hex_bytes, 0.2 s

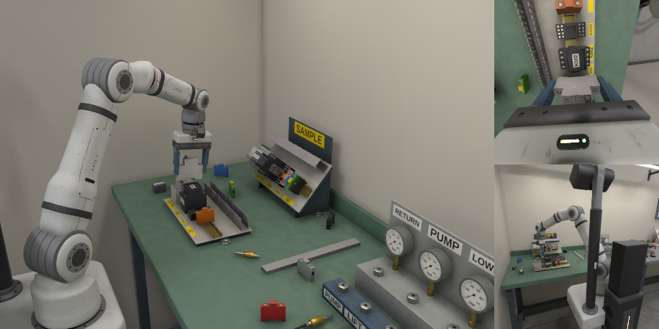R -183 578 1423, -10 99 -6, -90 -12 -42, 79. Base. Camera 1595, 0 37 93, 100 1 0

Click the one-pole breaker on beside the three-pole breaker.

8057FC825800800800649800800800
